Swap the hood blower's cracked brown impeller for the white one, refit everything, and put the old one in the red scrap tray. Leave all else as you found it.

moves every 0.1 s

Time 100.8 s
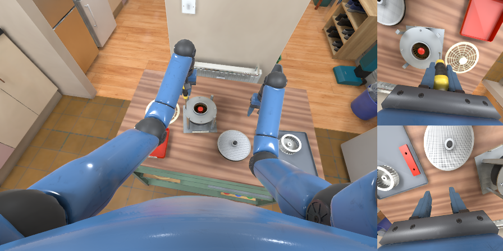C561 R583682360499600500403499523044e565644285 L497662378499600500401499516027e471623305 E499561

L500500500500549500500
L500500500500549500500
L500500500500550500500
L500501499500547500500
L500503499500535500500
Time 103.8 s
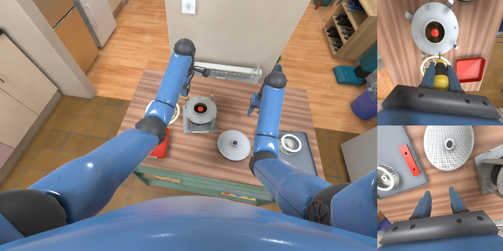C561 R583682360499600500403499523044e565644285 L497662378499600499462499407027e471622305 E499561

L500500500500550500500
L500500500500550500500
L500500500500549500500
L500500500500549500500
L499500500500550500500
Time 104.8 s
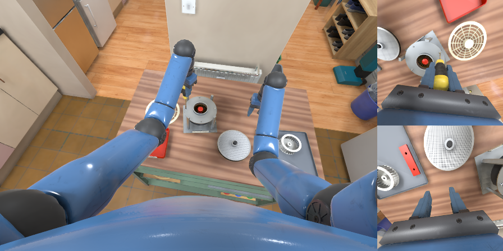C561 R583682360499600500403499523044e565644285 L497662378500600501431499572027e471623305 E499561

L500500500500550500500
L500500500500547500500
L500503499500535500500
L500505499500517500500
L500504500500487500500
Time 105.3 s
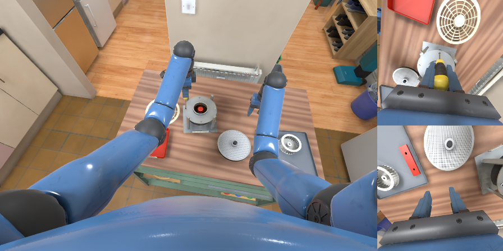C561 R583682360499600500403499523044e565644285 L497663378500600501493499600027e471623304 E499561

L500502500500459500500
L500502500500447500500
L500502500500444500500
L500502500500444500500
L500502499500444500500
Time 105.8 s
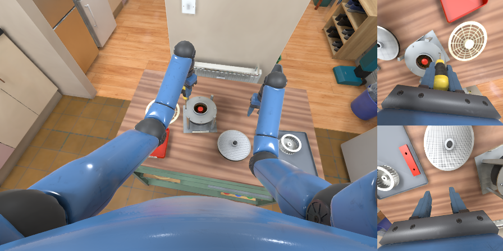C561 R583682360499600500403499523044e565644285 L497663378499600501417499556027e471623305 E499561

L500502499500444500500
L500502500500444500500
L500501500500444500500
L500501500500444500500
L500501500500444500500
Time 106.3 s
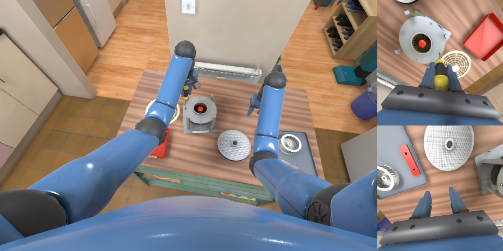C561 R583682360499600500403499523044e565644285 L497663378499600500410499456027e471623305 E499561

L499501500500445500500
L499501500500444500500
L500501500500448500500
L500501500501468500500
L500501500501488500500
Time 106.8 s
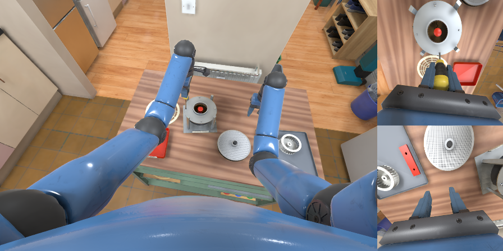C561 R583682360499600500403499523044e565644285 L497663378499600499478499403027e471622305 E499561

L500501500500497500500
hold
hold
L500496500500503500500
L500492500500510500500
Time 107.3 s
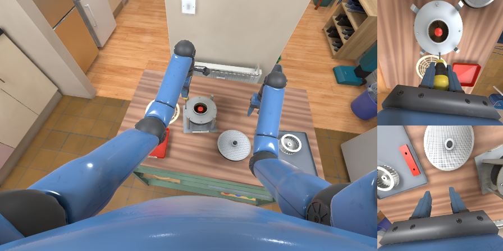C561 R583682360499600500403499523044e565644285 L497663378499600499478499402027e471622305 E499561

L500493500500527500500
L500497499500543500500
L500499499500551500500
L500500500500549500500
L500500500500530500500
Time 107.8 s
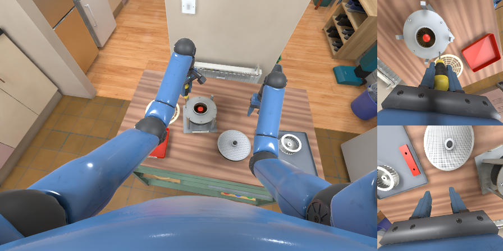C561 R583682360499600500403499523044e565644285 L497661378499600500417499444027e471622305 E499561

L499500500500510500500
hold
L500499500
L500499500500500500500
hold
R493500502500499500540 L499493500501501500500
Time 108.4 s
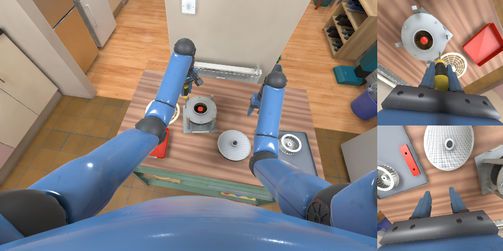C561 R583682360499600500403499523044e565644285 L497661378499600500412499452027e471622305 E499561

R479500506500498500540 L499481500502502499500
R466501510500496500540 L491474505504504499500
R457502513500495500540 L477475512506507498500
R453502514500495500540 L465482518504509499500
R452501514500495500540 L458491520500511501500
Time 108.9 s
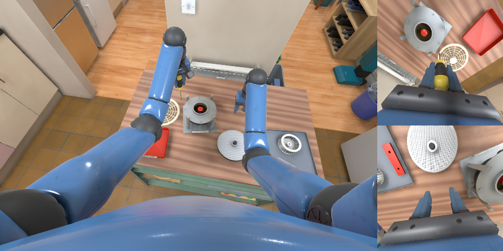C561 R567683365499600499401500517044e558642288 L490651382501600507409504460027e467621308 E499561

R452502515500494500540 L455496521496511502500
R453503515500494500536 L455499520495511502500
R454502514500495500500 L456502520496511501500
R454502514501495501500 L456503521498511501500
R453501514501494501500 L455503521500511500500
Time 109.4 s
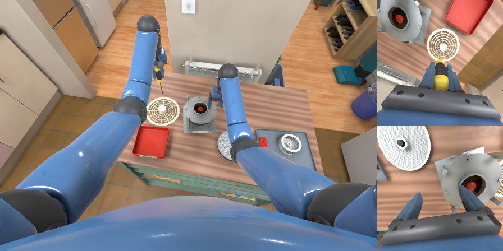C561 R538684373500600499400500505092e548637295 L464650394500600500402500482027e456610317 E499561

R453501514500494500500 L455503521501511500500
R459501512500495500500 L460502518501510500500
R468501509501497501500 L469500515500507500500
R481500505501498501500 L482500509500504500500
R493500502 L494498503
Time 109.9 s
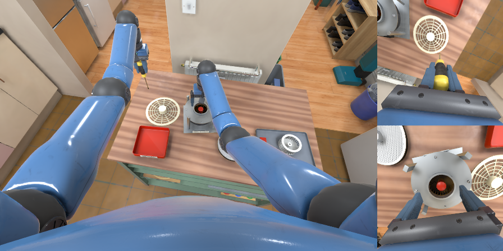C561 R519685379500600500400500497092e540630302 L445652403501600500400500498027e447598323 E499561

hold
R502499499500500500500
hold
hold
L499501500500501500500
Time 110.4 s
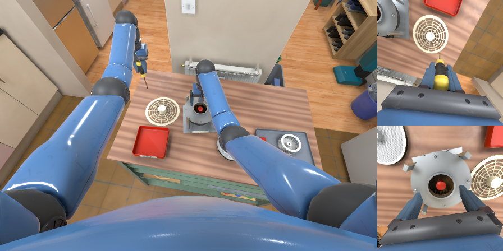C561 R518685380500600500400500497092e539630303 L444651404500600500400500498027e446599324 E499561

R499500500 L499501501
R500500500 L500500501
hold
hold
hold
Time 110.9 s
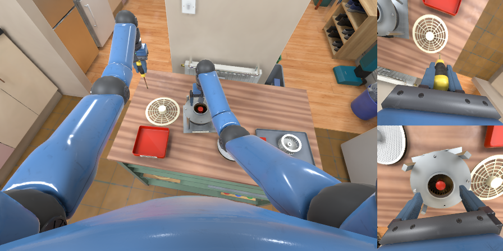C561 R518685380500600500400500497092e539630303 L444652404500600500400500499027e446598324 E499561

R499512498
R498524496
R499525496
R500519499
R500510500
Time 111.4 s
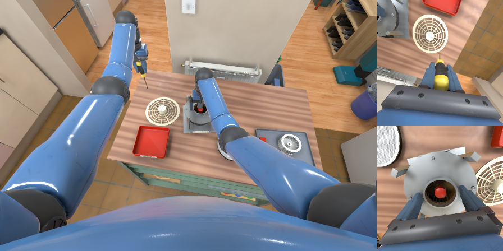C561 R518695379500600500400500497092e539630302 L444652404500600500400500499027e446598324 E499561

R500503499
hold
R500499500501501500460
R500499500500501500460
R500500500500500500460
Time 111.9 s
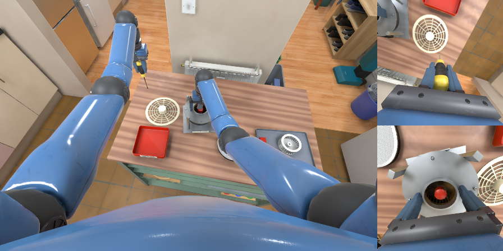C561 R518696379500600500400500498087e539631302 L444652404500600500400500499027e446598324 E499561

R500500500500499500460
R500500500500500500490
R500500500500500500490
R500500499500500500490
hold
hold
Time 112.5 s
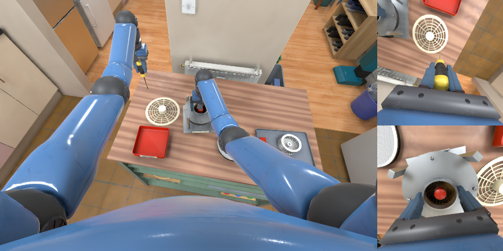C561 R518696379500600500400500498083e539631302 L444652404500600500400500499027e446598324 E499561

hold
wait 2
R500496500
R500493500
hold
hold
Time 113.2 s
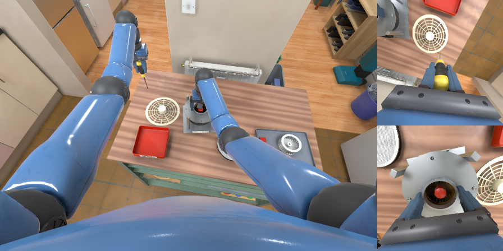C561 R518694378500600500400500498083e539631301 L444652404500600500400500499027e446598324 E499561

R500497500
hold
hold
R500490499
R500481499
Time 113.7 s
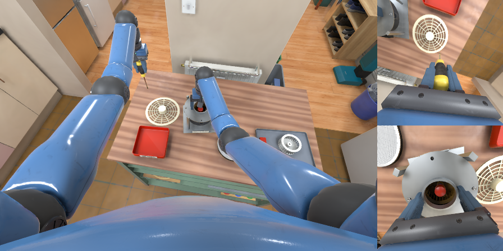C561 R518691378500600500400500498083e539631301 L444652404500600500400500499027e446598324 E499561

R500477499
R501476499
R506472499500501500500
R513469498499502500500
R527470496498503500500
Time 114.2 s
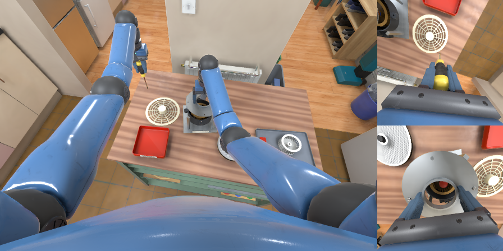C561 R522676378500600499400500500083e540631302 L444652404500600500400500499027e446598324 E499561

R541474495498503499500
R549483493498503499500
R552494492498504500500
R552505490497504500500
R549513490497503500500
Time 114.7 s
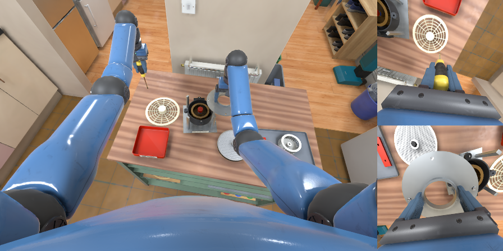C561 R549673374500600495400500506083e551634300 L444652404500600500400500499027e446598324 E499561

R544524490497503500500
R538533491497504500500
R530540491498504500500
R523545491498503500500
R516548492498503500500
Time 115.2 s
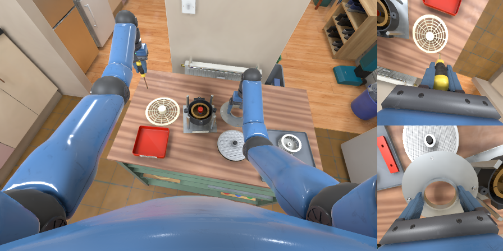C561 R567694369498599489401500513083e560637296 L444652404500600500400500499027e446598324 E499561

R510548493498504500500
R505545494499504500500
R501539496499502500500
R500529497
R500519499
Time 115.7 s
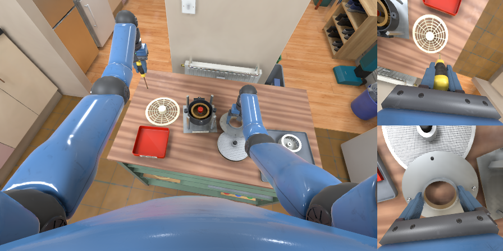C561 R569716367498599487401500517083e561636298 L444652404500600500400500499027e446598324 E499561

R500509500
hold
hold
hold
R500500499500501500510
R500500499500501500509
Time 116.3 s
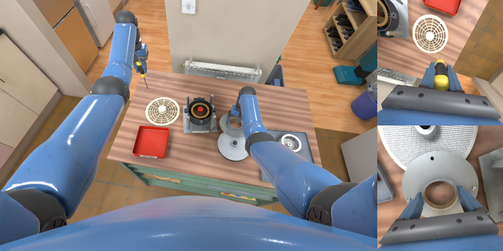C561 R569717367498599487402500518083e562635299 L444652404500600500400500499027e446598324 E499561

hold
hold
hold
hold
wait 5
R500487500
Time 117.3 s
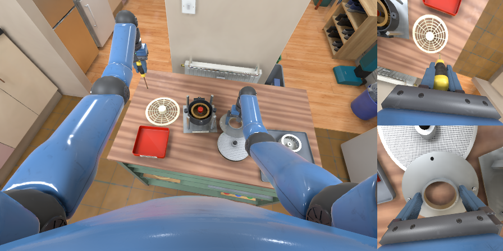C561 R569717367498599487402500518092e562635299 L444652404500600500400500499027e446598324 E499561

R499473500500500500460
R494463501501504499460
R486458502502508498460
R474460505503510497460
R464466508503511498466
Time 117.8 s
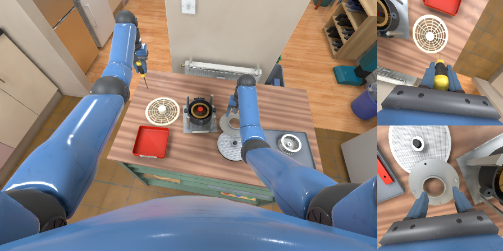C561 R562698369499600491404502528060e558639294 L444652404500600500400500499027e446598324 E499561

R457473510502511498500
R453479511502511499500
R451485511503511499500
R450490511503510499500
R450493511503510500500
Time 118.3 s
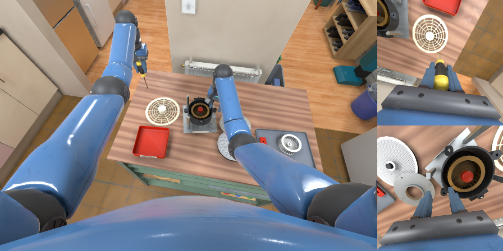C561 R534687375501600496413503549041e547635298 L444652404500600500400500499027e446598324 E499561

R452496510503510501500
R460500508503509501500
R470502506502507500500
R484501504
hold
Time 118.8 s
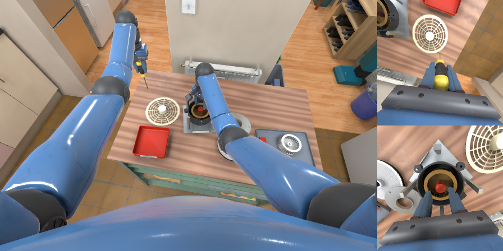C561 R518688378501600500419501559041e539631302 L444652404500600500400500499027e446598324 E499561

hold
R501500499
hold
hold
R500508500
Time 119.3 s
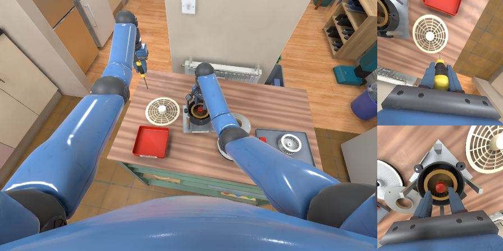C561 R518688379500600500419500559041e539631302 L444652404500600500400500499027e446598324 E499561

R500517500
R501519500
R501517500
R500515499
R500512499
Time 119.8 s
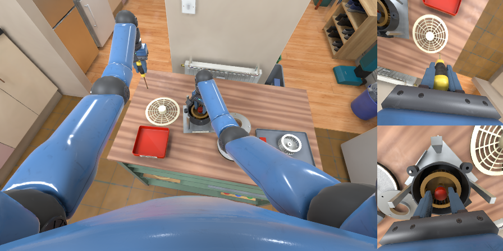C561 R518698378500600500419500559041e539630302 L444652404500600500400500499027e446598324 E499561

R500507499
R500502500
hold
R500499500500500501460
hold
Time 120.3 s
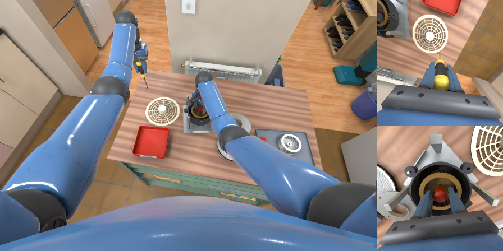C561 R518699379499600500419500559041e539630302 L444652404500600500400500499027e446598324 E499561

hold
hold
hold
hold
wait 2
R500500499500479499500
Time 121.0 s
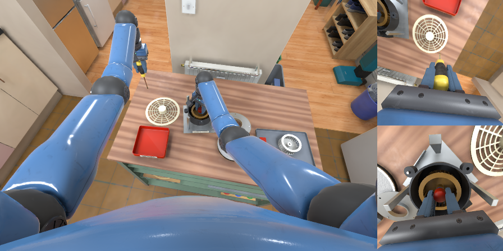C561 R518699379499600500419500559028e539630302 L444652404500600500400500499027e446598324 E499561

R500500499501458499500
R500500499501451500500
R501500499500450500500
R501500499500450500500
R501500499500450500500
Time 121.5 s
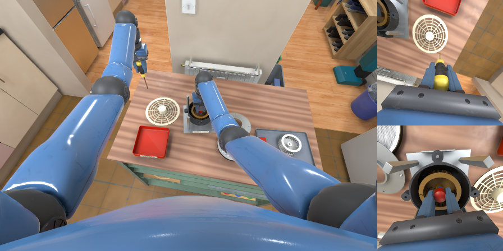C561 R518699379500600500403500475028e539630302 L444652404500600500400500499027e446598324 E499561

R501500499500450500500
R501500499500451500500
R501500499500451500500
R501500499500450500500
R501500499500450500500
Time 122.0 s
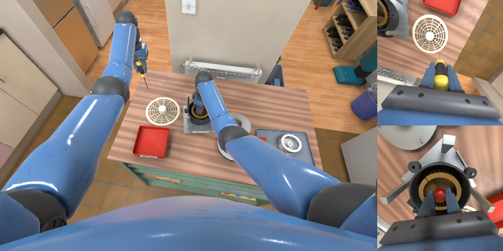C561 R518699379500600500464500407028e539630302 L444652404500600500400500499027e446598324 E499561

R501500500500450500500
R501500500500450500500
R501500500500451500500
R501500500500451500500
R501500500500450501500
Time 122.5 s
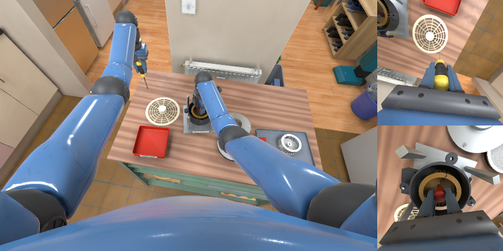C561 R518699379501600500547500411028e539630302 L444652404500600500400500499027e446598324 E499561

R501500500500450501500
R501500500500450500500
R501500500500450500500
R501500500500454500510
R501500500500470500500
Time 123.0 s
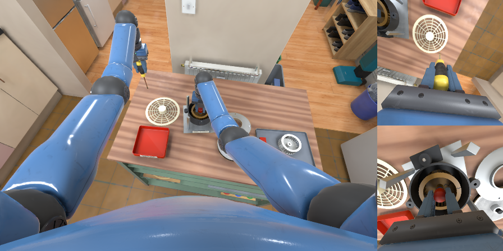C561 R518699378500600500600500494028e539631302 L444652404500600500400500499027e446598324 E499561

R501500500500487500500
hold
hold
hold
hold
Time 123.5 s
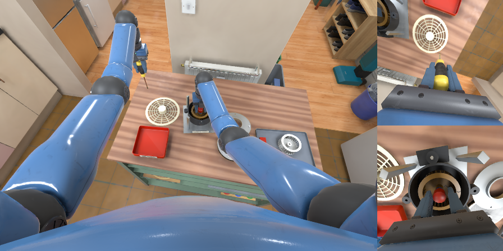C561 R518699378500600500600500506038e539631302 L444652404500600500400500499027e446598324 E499561

R499499500
hold
hold
hold
R501499500500523500500
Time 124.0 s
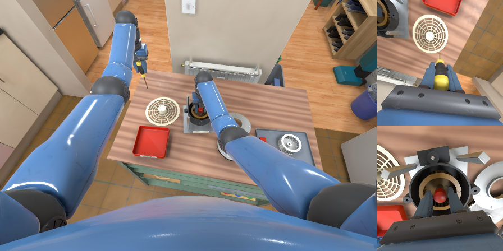C561 R518699379501600500600499506038e539630302 L444652404500600500400500499027e446598324 E499561

R501499500500546500500
R500500499500553500500
R500500499500553500500
R500500499500554500500
R500499500500554500500
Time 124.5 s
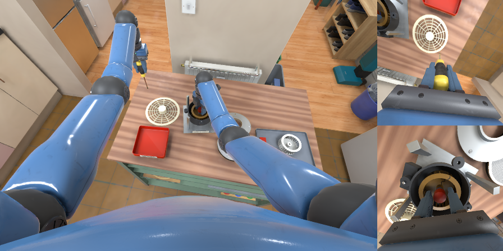C561 R518699378500600500554500416038e539630302 L444652404500600500400500499027e446598324 E499561

R500499500500554500500
R500500500500554500500
R500500499500553500500
R500499499500553500500
R500499500500554500500
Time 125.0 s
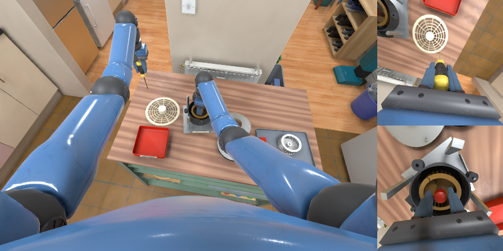C561 R518699378500600500456500410038e539631302 L444652404500600500400500499027e446598324 E499561

R500500500500554500500
R500500500500554500500
R500500499500554500500
R500499500500554500500
R500499500500553500500
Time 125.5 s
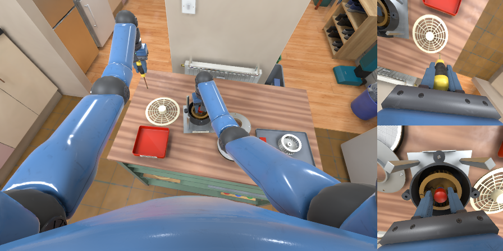C561 R518699379500600500400500492038e539631302 L444652404500600500400500499027e446598324 E499561

R500499500500553500500
R500500499500554500500
R500500499500554500500
R500500500500554500500
R500499500500553500500
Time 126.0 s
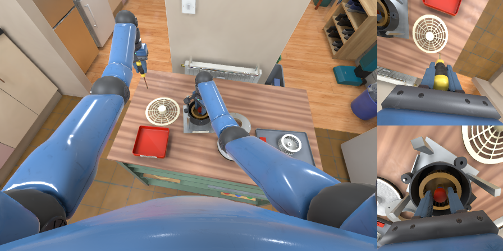C561 R518699379500600500442500581038e539630302 L444652404500600500400500499027e446598324 E499561

R500499500500553500500
R500500499500554500500
R500500499500554500500
R500499499500554500500
R500499500500554500462
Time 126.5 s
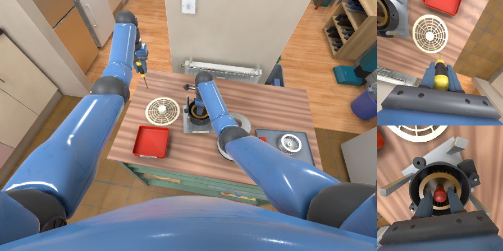C561 R518699378500600500540500592038e539631302 L444652404500600500400500499027e446598324 E499561

R500500500500554500500
R500500500500550500500
R500499500500530500500
R500499500500511500500
hold
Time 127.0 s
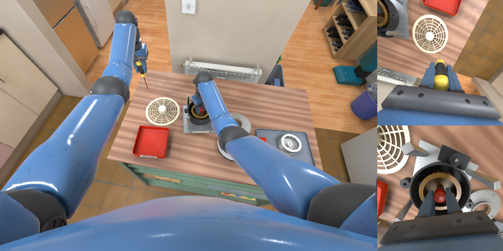C561 R518699379500600500584500554029e539630302 L444652404500600500400500499027e446598324 E499561

hold
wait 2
R500499500501477500500
R500499500501454500500
R500499500501447500500
R500499500501447500500
